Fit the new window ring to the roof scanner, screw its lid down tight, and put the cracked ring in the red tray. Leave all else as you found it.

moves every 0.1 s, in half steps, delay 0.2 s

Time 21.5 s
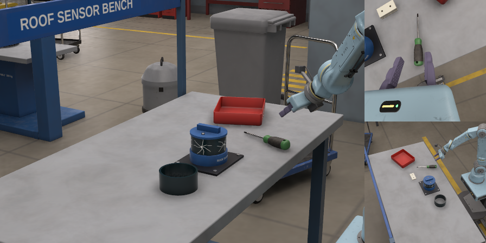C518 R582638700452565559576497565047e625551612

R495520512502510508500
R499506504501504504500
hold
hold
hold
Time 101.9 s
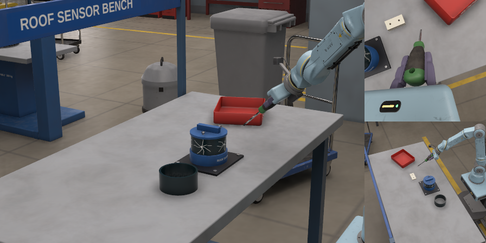C518 R569633708452565559573493568031e623552618

R500526500497514511500e470504505
R506534498504504507500
R505536494
R507536489503500501500
R510538484
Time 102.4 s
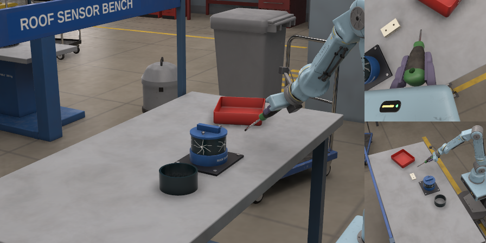C518 R570641708453562563581500559031e615553620

R512546479
R512554479
R512554484
R512552484
R508550485
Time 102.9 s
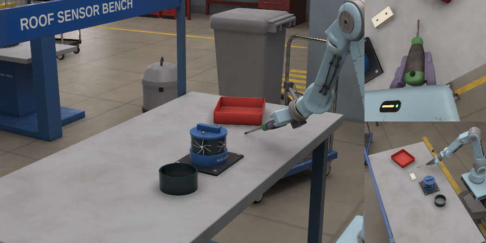C518 R574653703453560564581500559032e609555624

R505542490
R504540492
R503532495
R501526496
R499518498
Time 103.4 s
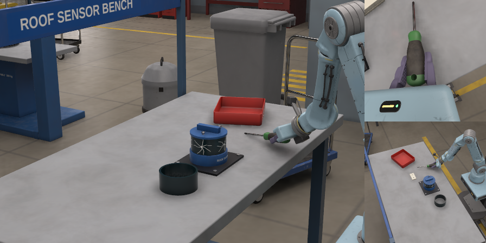C518 R575662701452559565581500559032e602560630

hold
hold
hold
R500500500500500500500
hold
hold
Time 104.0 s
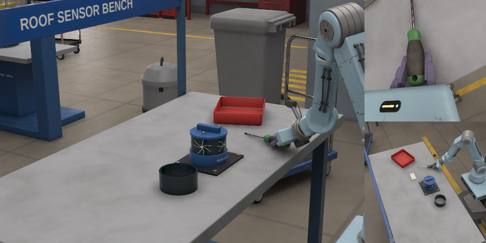C518 R575664701452559565581500559031e600560631

hold
hold
R500500500500500500510
R500500500500500500508
hold
hold
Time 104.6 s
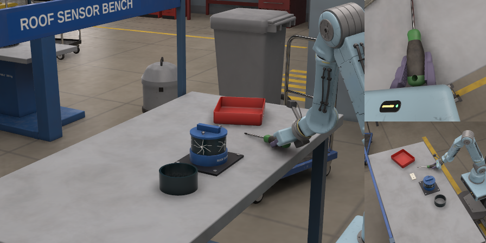C518 R575664701452559565581500559039e600560631

R501500502499500498505
R506500505497500497500
R506484505
R503454501
R482434489500494500495
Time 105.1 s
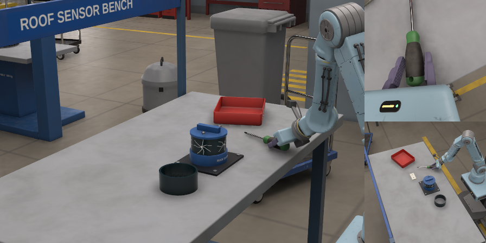C518 R576663702453561564581500559044e602559630

R449430472499484503500
R420440458501476504491
R404452448504472505500
R395460445505470509493
R394464443507470510500
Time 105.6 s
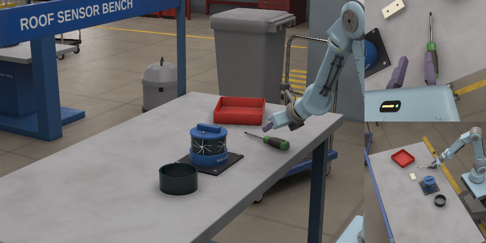C518 R563647695444560557572501569033e612553617

R394464443507470510493
R394462441509470510500
R414468451509476510500
R439478466507484508500
R467488483504490505500
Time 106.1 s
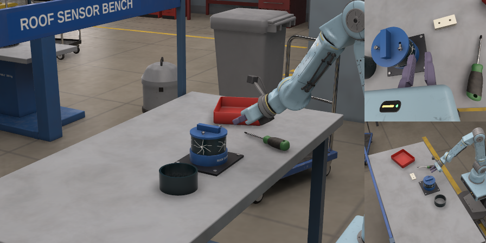C518 R534636679425550543550500587020e609553613

R487496493
R498498501500500500497
R500500500500500500497
hold
hold
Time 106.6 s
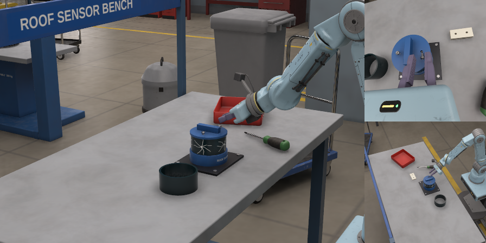C518 R528634675421547540545500589017e608553613

hold
R494506502
R490514501
R487524500
R489528499
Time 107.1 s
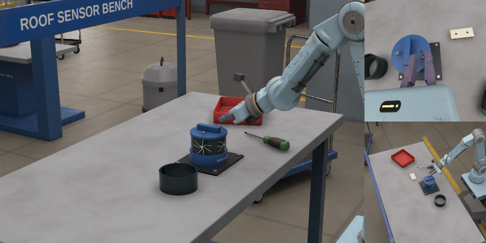C518 R527636676421547540545500589017e607554614

R494522500
R498514501
hold
hold
R499500498
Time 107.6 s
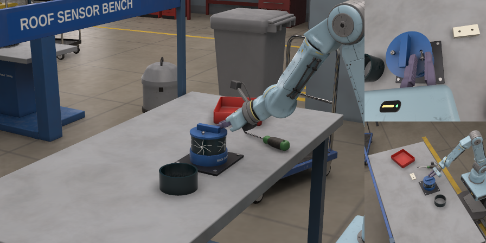C518 R525640676421547540545500589017e602555615

R497498499500500500496
hold
R499500498
hold
hold
R500500500500500500496
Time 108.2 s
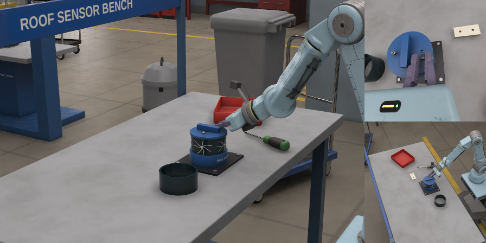C518 R525640675421547540545500589013e602555615

hold
hold
hold
R500488500500500500497
R500476500497500499500
R498470501491496497500
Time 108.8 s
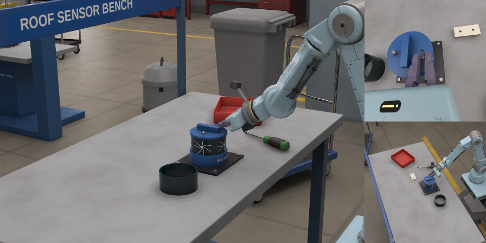C518 R525639675421547540545500589010e603555615

R498472501484494495500
R499476503481494493500e531494513
R499486503483494493500
R499494504482494491500
R498496501482494491500
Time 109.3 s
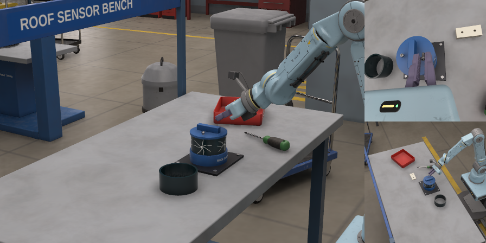C518 R525632676422555529541510591010e610553616

R498496501484496490500
R498498501486496488500
R498500501486498483500
R498500501486498481500
R498498501488498481500e474506491
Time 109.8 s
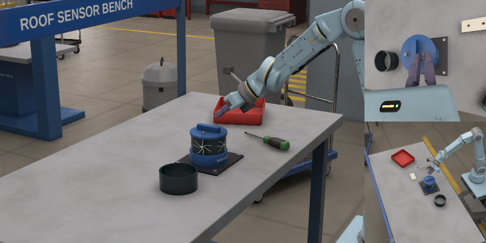C518 R524632676427566518538518591010e610554618

R498500501488498474500
R496500499486500469500e458510492
R497502503485502465500
R496502501486500460500
R497502503489500457500
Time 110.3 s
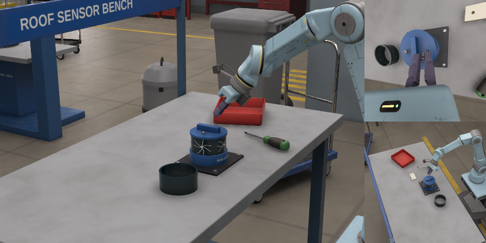C518 R524631676445583508542520588010e600556617

R496502501489502457500
R496502499489502457500
R496504501489500457500
R496504501487500458500
R496506501487502458500
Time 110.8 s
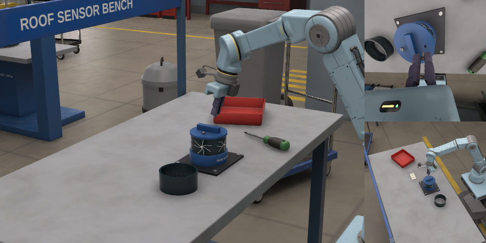C518 R522632676486599496550511586010e584564620

R496508499489502457500
R496510499489500459500
R497516499491500471500
R500524500496502487500
R502518499
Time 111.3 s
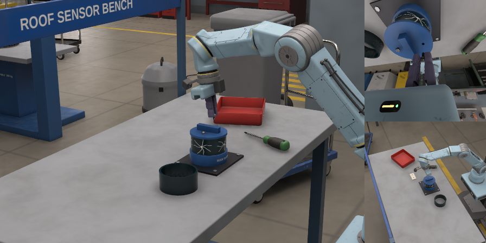C518 R521635676521597486553501585010e569577627

hold
hold
hold
R500504500
R497508499
